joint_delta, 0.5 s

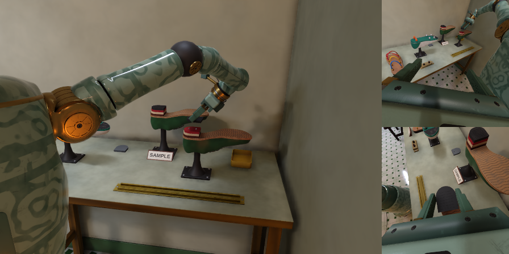R joints 21 115 -75 53 -18 102 -153, 256 -717 247, 56 41 -72, 62 -79 3, 48. L joints 57 55 -30 128 -83 67 -51, 405 95 346, 6 -94 -33, -100 -4 -7, 110. Torso joints 283. Base. Camera -555 -99 576, 75 -56 -34, -59 -81 2

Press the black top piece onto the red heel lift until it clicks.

R474428532385403611406491
